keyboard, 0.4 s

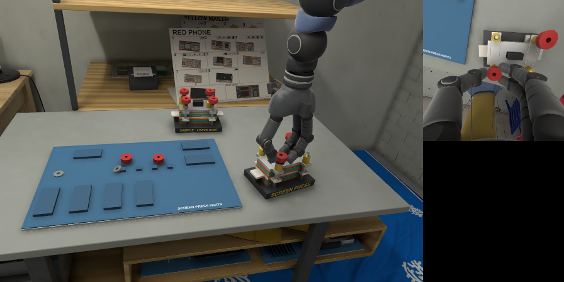R 197 398 613, 0 100 1, 90 0 43, 21, tips 0 -23 176, 15 20 178, -15 21 178. Base. Camera 522, 4 52 85, 100 -7 0

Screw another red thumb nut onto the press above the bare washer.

> d1 w2 e41 x15
